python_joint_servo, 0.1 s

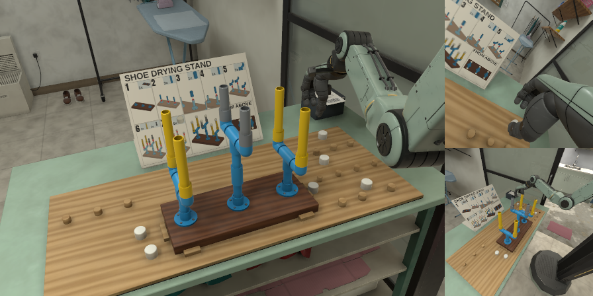R joints 27 23 82 8 -65 -12, 690 -257 165, 6 -1 -100, 96 -27 6, 43, tips 19 25 148, 31 88 150, 8 87 150, -13 49 80. Torso joints 825. Base. Camera -80 436 695, 75 -37 -55, -47 -88 -6
arm.servo_j([0.470, 0.396, 1.426, 0.145, -1.135, -0.205])
arm.gripper.move(0.043)
arm.move_thumb(0.019, 0.025, 0.148)
arm.move_index(0.031, 0.088, 0.150)
arm.move_middle(0.008, 0.087, 0.150)
arm.move_ring(-0.013, 0.049, 0.080)
torso.move(0.825)
base.move(0.000, 0.000, 0.000)

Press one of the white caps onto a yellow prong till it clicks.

arm.servo_j([0.489, 0.442, 1.238, 0.093, -0.968, -0.147])
arm.move_thumb(0.019, 0.025, 0.149)
arm.move_index(0.030, 0.088, 0.150)
arm.move_ring(-0.013, 0.049, 0.079)
